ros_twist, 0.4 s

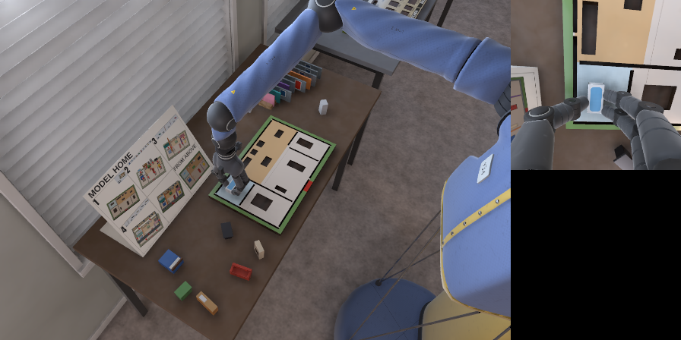R 807 -154 43, -5 2 -100, -96 28 5, 21, tips 0 -23 176, 15 20 178, -15 20 178. Base. Camera 526 592 1285, 14 -55 -82, -97 -26 1

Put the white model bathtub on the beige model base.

twist: {linear: {x: 0.000, y: 0.000, z: 0.001}, angular: {x: 0.00, y: 0.00, z: 0.00}}
gripper: {position: 0.031}
thumb: {thumb_x: 0.000, thumb_y: -0.052, thumb_z: 0.015}
index: {index_x: 0.000, index_y: 0.045, index_z: 0.011}
middle: {middle_x: 0.000, middle_y: 0.045, middle_z: 0.011}
cmd_vel: {linear: {x: 0.000, y: 0.000}, angular: {z: 0.000}}
